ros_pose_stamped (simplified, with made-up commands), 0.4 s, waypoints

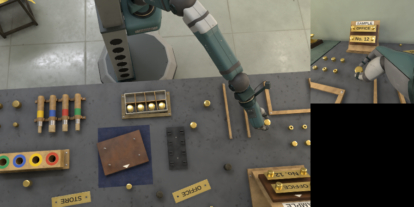R 442 -693 81, 66 -19 -73, -28 -96 0, 13, tips 15 26 124, 15 63 126, 7 44 66. Base. Camera -61 -824 1207, 6 26 -96, 98 -21 1
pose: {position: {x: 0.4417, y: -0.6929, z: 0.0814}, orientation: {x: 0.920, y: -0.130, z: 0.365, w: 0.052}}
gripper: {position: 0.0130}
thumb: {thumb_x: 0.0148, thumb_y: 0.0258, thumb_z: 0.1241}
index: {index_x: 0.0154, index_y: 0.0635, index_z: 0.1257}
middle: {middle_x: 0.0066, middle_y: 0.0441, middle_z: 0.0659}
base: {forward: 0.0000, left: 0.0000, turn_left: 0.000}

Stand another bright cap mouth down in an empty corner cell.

pose: {position: {x: 0.3537, y: -0.6441, z: 0.0930}, orientation: {x: 0.915, y: -0.167, z: 0.361, w: 0.064}}
gripper: {position: 0.0000}
thumb: {thumb_x: 0.0160, thumb_y: 0.0330, thumb_z: 0.1224}
index: {index_x: 0.0163, index_y: 0.0569, index_z: 0.1242}
middle: {middle_x: 0.0066, middle_y: 0.0449, middle_z: 0.0647}
base: {forward: -0.0001, left: 0.0000, turn_left: 0.000}
